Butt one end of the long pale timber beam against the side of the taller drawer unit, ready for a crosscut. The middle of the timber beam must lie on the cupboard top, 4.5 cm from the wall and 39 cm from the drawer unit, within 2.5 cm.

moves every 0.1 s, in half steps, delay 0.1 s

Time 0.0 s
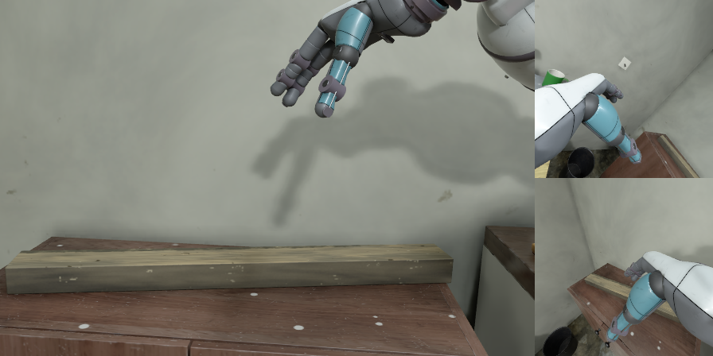C512 R509512422444582489470492595119t521486652i530630654m506630655e640522447 L414529278505529596598517490119t521513652i530370654m506370654e524592202

hold
R496508506502502499500t500503501i500497501m500496500
R491520516503508497500t500504501i500495501m500495500
R480536530505514496500t500505501m500495500
R472550543507518496500t500504501i500496500m500495500
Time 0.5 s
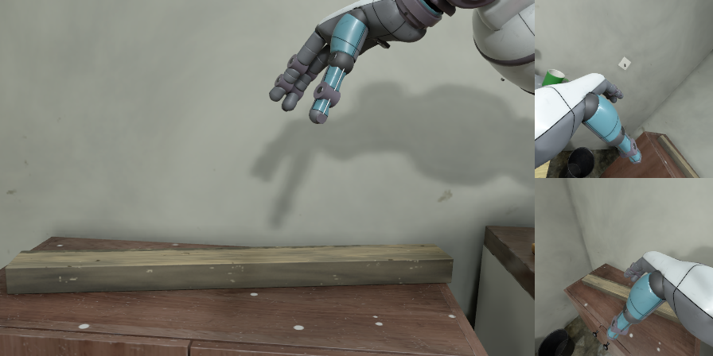C512 R507516426445583494475491596114t521491653i530624655m506626654e639521447 L414529278505529596598517490119t521513652i530370654m506370654e524592202

R468562557509518495500t500504501i500498500m500499500
R467570566509520495500t500511502i500494501m500497500e492480507
R469574572508518497500t500502500i500499500m500499500
R470576573506516498500t500506501i500496501m500497500
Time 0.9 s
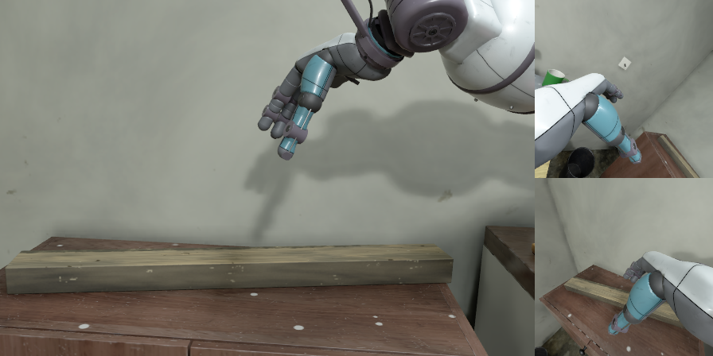C512 R501530439448585505487486598102t522499655i530620655m506622654e637517448 L414529278505529596598517490119t521513652i530370654m506370654e524592202

R472576575504512501500t500495499i500502499m499500500
R472578575503510501500t500496499m500501500e501490502
R477578575501508502500i500503499m500501500
R479578575499504503500
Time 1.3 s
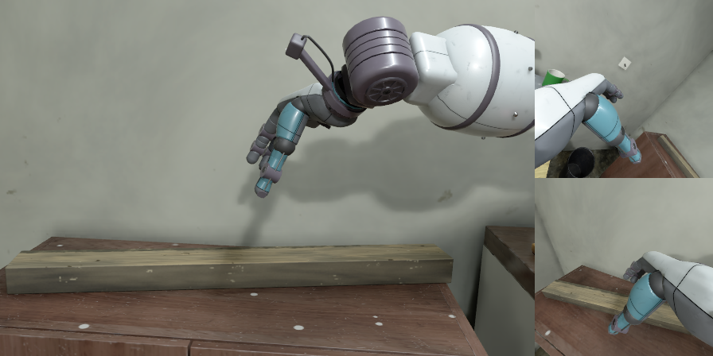C512 R495546455449585510494485599107t521494654i530621654m506622654e636516448 L414529278505529596598517490119t521513652i530370654m506370654e524592202

R480580574497502505500
R482586573496498506500e508502497
R486584564492496507500e508498497
R491576554492494509500
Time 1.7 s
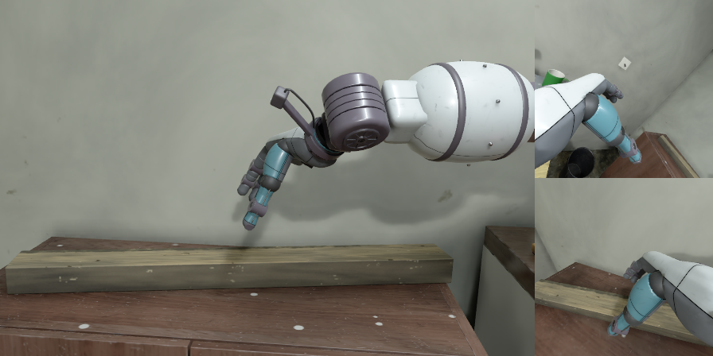C512 R491563469446584507494488599108t521494653i530622654m506622654e637517448 L414529278505529596598517490119t521513652i530370654m506370654e524592202

R494564540492492509500
R497550528492492507500
R499532517
R500514506497498503500
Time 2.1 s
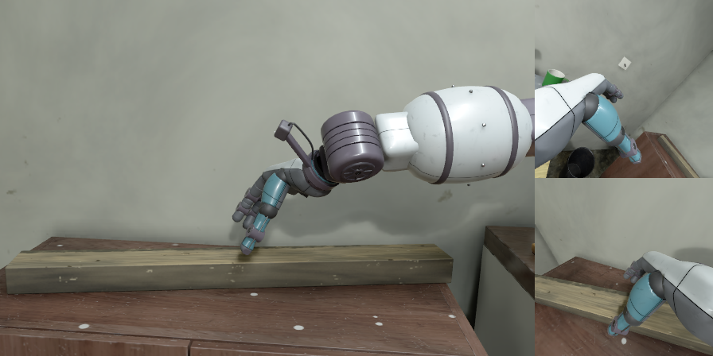C512 R490574475443582500489493599108t521494653i530622654m506622654e639518447 L414529278505529596598517490119t521513652i530370654m506370654e524592202

hold
R500498500
hold
hold
R496520499t500502500i500497500m500498500e491496503
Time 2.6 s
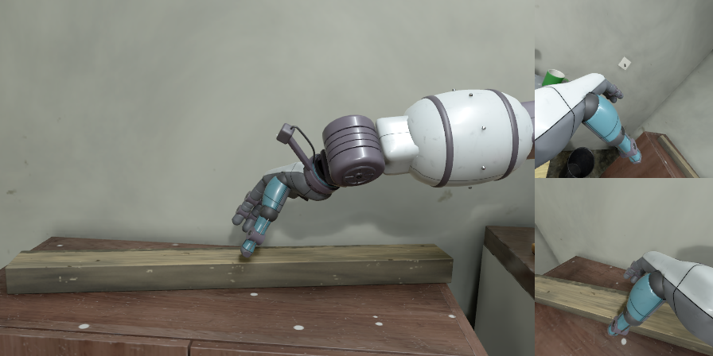C512 R490574475442582499489494599108t521494653i530622654m506622654e639518447 L414529278505529596598517490119t521513652i530370654m506370654e524592202

R491540499t500505500i500494500m500494500e481492506
R487554500t500508500i500491500m500491500
R485554501t500510500i500495500m500490500
R487548500t500504500i500494500m500495500
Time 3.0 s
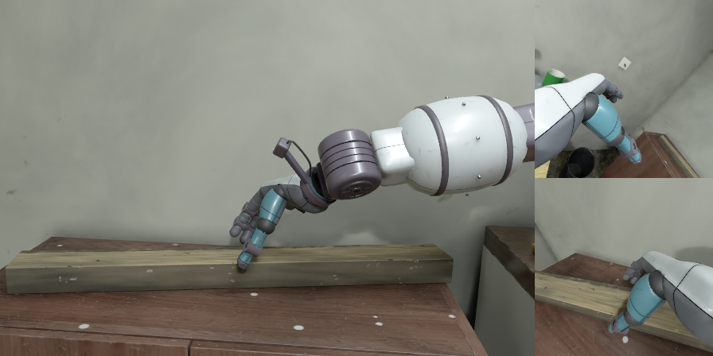C512 R488582475442582499489494599094t522500653i530614654m506615654e635518449 L414529278505529596598517490119t521513652i530370654m506370654e524592202

R491536499t500504500i500495500m500495500
R495520497t500502500i500498500m500499500
Rt500510501i500494501m500496500
Rt500518500i500489501m500494500 L500500500
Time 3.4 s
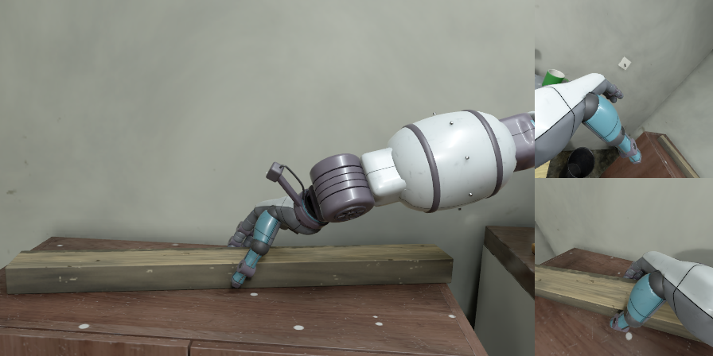C512 R487588475442582499489493599085t522505653i530611654m506610654e633518449 L414529278505529596598517490119t521513652i530370654m506370654e524592202

Rt501518499i500488500
Rt501522498i500484499m500492499
hold
Rt501526498i500481499m500489499
hold
Rt501526497
hold
R503500501
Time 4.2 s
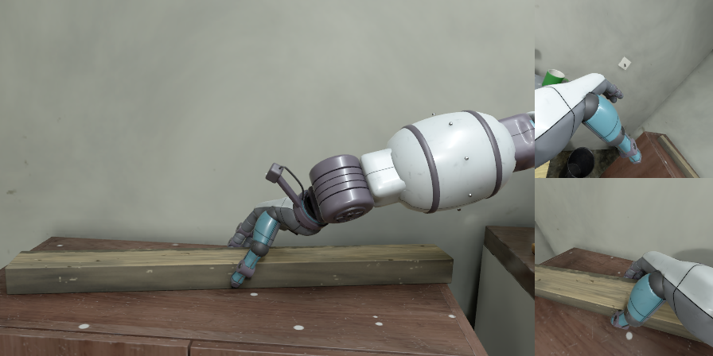C512 R487588475442582499489494599078t522510654i530608655m506608654e633518449 L414529278505529596598517490119t521513652i530370654m506370654e524592202

R510500505500502500500
R518500511500506500500
R534500520500510500500e525498494
R547500528500512500500
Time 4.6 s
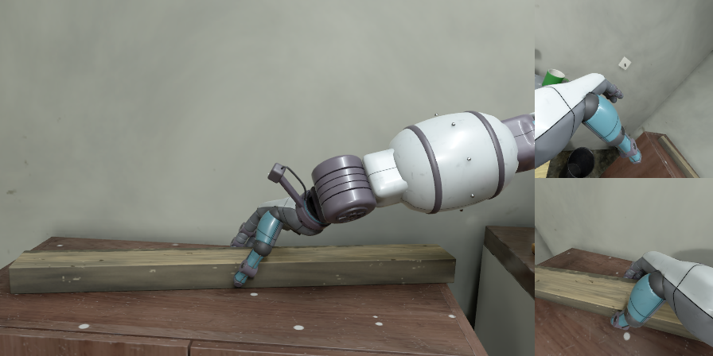C512 R490588477442581501492494599078t521509653i531607655m506607655e635519449 L413529278505529596598517490119t521513652i530370654m506370654e524592202

R558500535502516499500
R563500538502520499500
R566500539500520500500e541506484
R564500540500520500500t504527498i499483499e541504484
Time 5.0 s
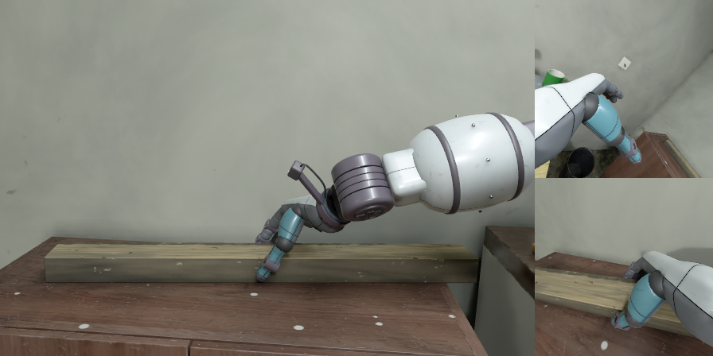C512 R502588484443582506502494600078t520509653i531607655m506607655e644520446 L414529278505529596598517490119t521513652i530370654m506370654e524592202

R556500536502518499500e535504486
R546500529502516499500e526504489
R534500520502514499500
R523500513502510499500
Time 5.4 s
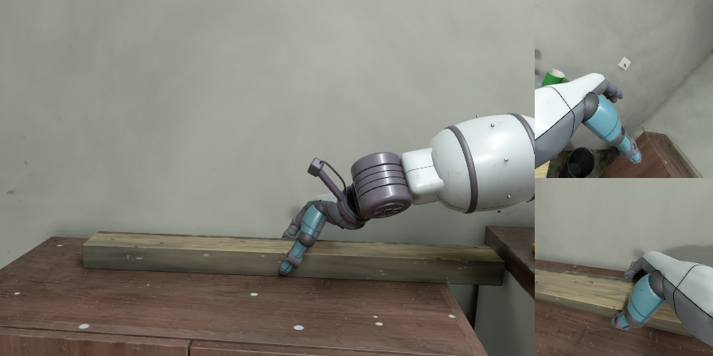C512 R511588490443582512512494599078t520509653i531607655m506607655e650521443 L414529278505529596598517490119t521513652i530370654m506370654e524592202

R513500506
hold
hold
hold
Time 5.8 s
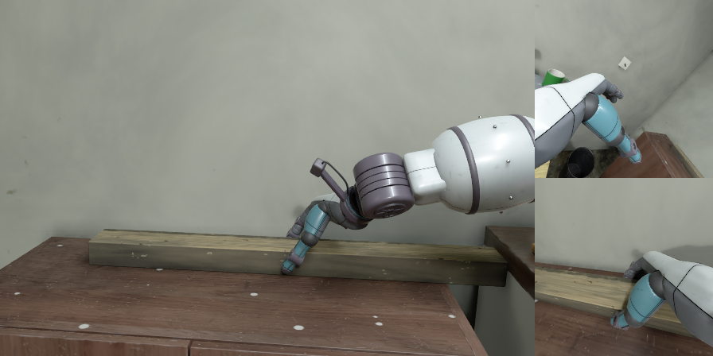C512 R512589491444582513513493599078t522509653i531607655m506607655e650521443 L413529278505529596598517490119t521513652i530370654m506370654e524592202

R509498503502504499500t502521499i498488500m500493499
R509496508503504497500t501507500i499496500m500498500
R508494510506504494500t499500500i500501500m500501500
R505492509509502489500t499500500
R501486508517500482500t498501500i500502500m500502500e482498508
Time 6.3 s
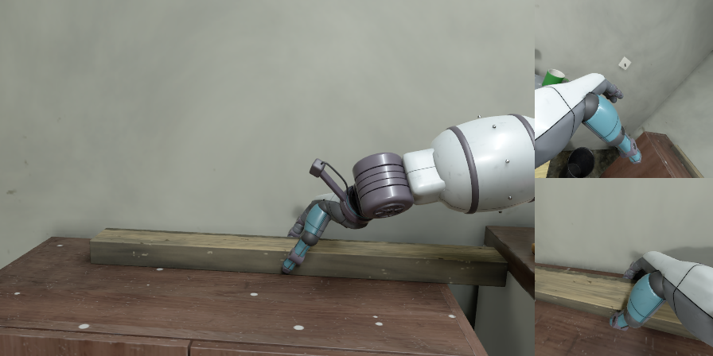C512 R513588492446583516514490599082t524505653i531607655m506607655e649520443 L414529278505529596598517490119t521513652i530370654m506370654e524592202

R496484506523498475500t499501500i500502500m500502500e476504510
R491484505527496474500t499500500i500504500m500504500e468500513
R489484506525494475500t498499500i500504500m500505500e463488515
R490484508525492475500i499503500e468486513
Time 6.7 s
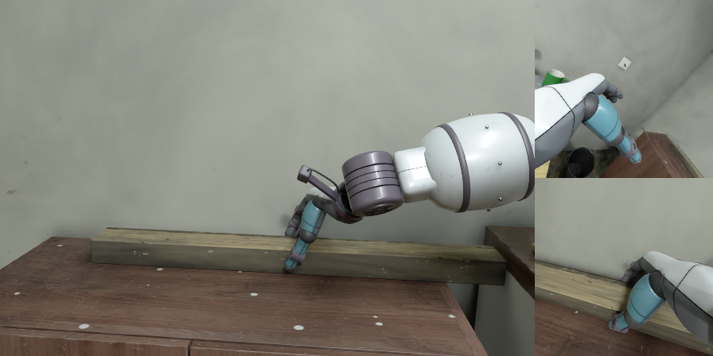C512 R513585494460587528509473596090t523501653i531610655m506611655e644520446 L414529278505529596598517490119t521513652i530370654m506370654e524592202

R490486508528488476500t498503501i499502500e480494509
R492488507528484478500t498506501e492508503
R490490508527480480500t497508501
R491490511527478485500t496509501
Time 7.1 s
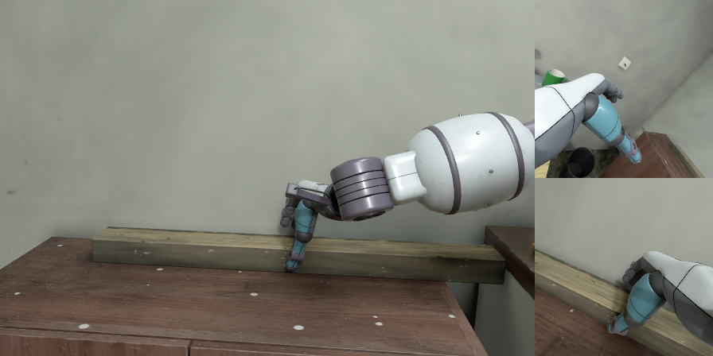C512 R511582495471586541494455589097t524496653i530613655m506613655e641520447 L414530278505529596598517490119t521513652i530370654m506370654e524592202

R494492515525474487500t496511501
R497492516525472492500t496512501e528508489
R500494519523470494500t495513501e539520483
R502494518520470496500t494513500e540516482
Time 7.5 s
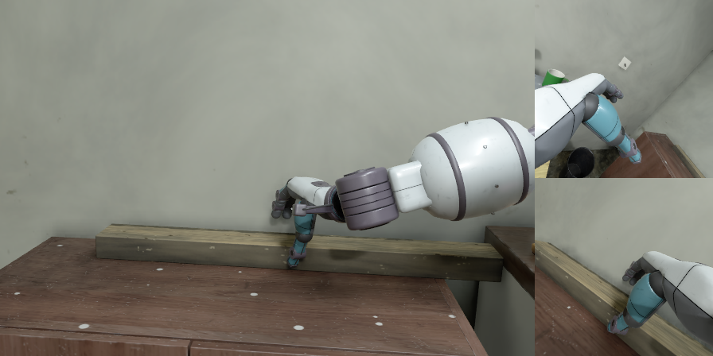C512 R509580498470581551475442578094t524499653i530613655m506613655e645521445 L413529278505529596598517490119t521513652i530370654m506370654e524591202

R502496518518472496500
R502494518515476499500t493510500
R502496518513482500500t492509500
Rm499500500
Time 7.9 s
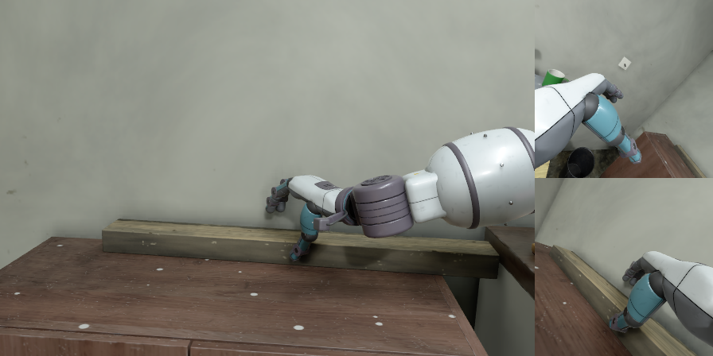C512 R509579501462576554462435565089t522504653i530613655m506613655e650522443 L414529278505529596598517490119t521513652i530370654m506370654e524592202

R502498506
Rt496506500
R501498502502498499500
Rt497503500
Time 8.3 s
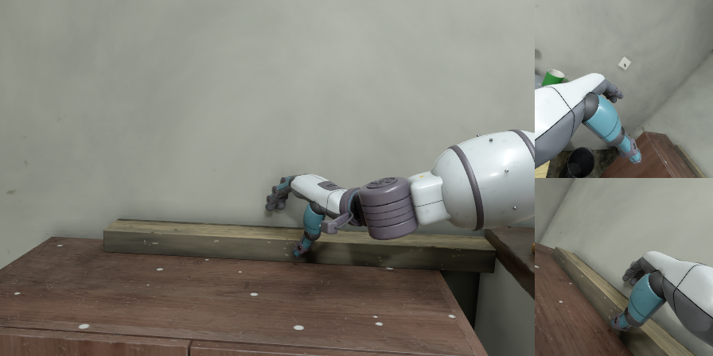C512 R509579502461575554461433563086t519507654i530613655m505613655e651522442 L414529278505529596598517490119t521513652i530370654m506370654e524592202

hold
R498498501500498500500t498501500i500501500m500501500
R497490486t499498500i500503500m500503500
R496480470i500501500m500501500e504494499
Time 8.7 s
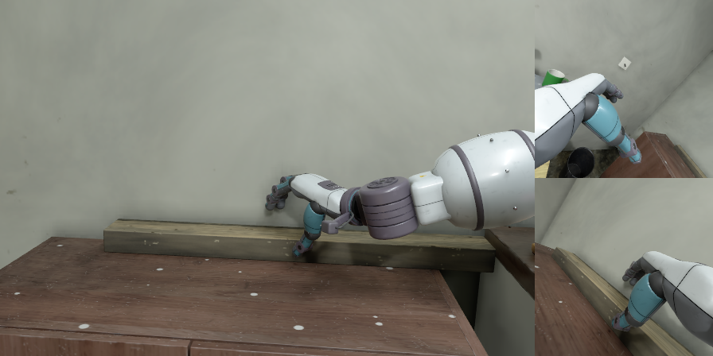C512 R509579502461574554460433563088t518506654i530614655m505614655e651522442 L414529278505529596598517490119t521513652i530370654m506370654e524592202

R495458447t501494500i500504500m500504500e508488497
R492436433t503495500i500501500m500501500e509486497
R494416432t503493500i500504500m500504500e516496492
R495412441i500502500m500502500e520516489
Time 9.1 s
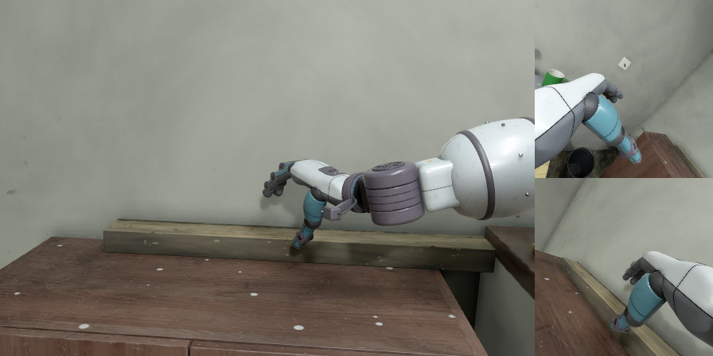C512 R508567489461574554460433562097t520500654i530617655m505617655e654521441 L414529278505529596598517490119t521513652i530370654m506370654e524592202

R496418457t501494500i499505500m500505500
R496436470t501494500i499505500m500506500
R497464484
R498486494
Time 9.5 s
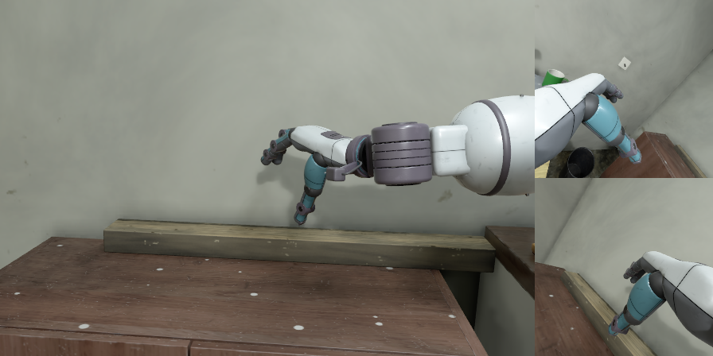C512 R507553482461574554460433563111t522492654i529624655m505624655e655522440 L414529278505529596598517490119t521513652i530370654m506370654e524592202

hold
hold
hold
hold
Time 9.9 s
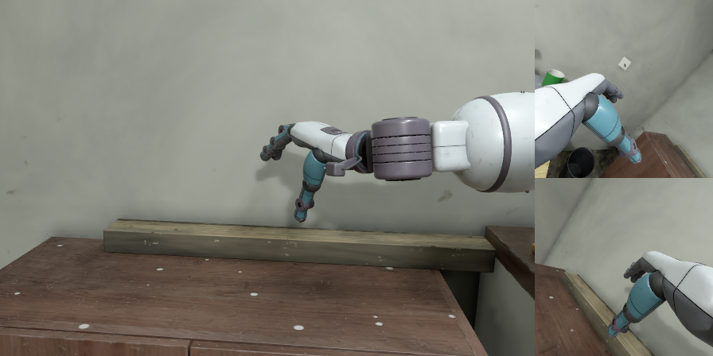C512 R507553482461574554460433563112t522492654i529624655m505624655e655522440 L414529278505529596598517490119t521513652i530370654m506370654e524592202

hold
hold
hold
hold
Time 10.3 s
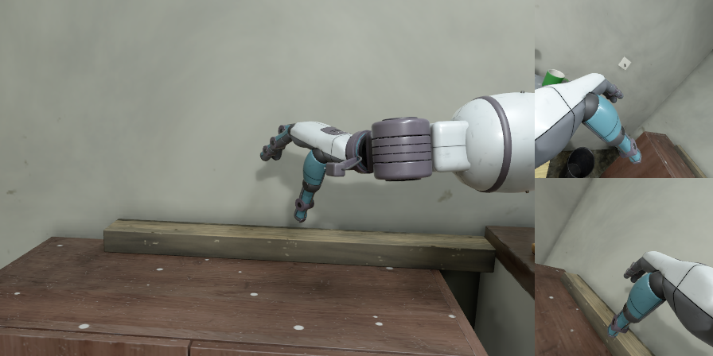C512 R507553482461574554460433563112t522492654i529624655m505624655e655522440 L414529278505529596598517490119t521513652i530370654m506370654e524592202

done
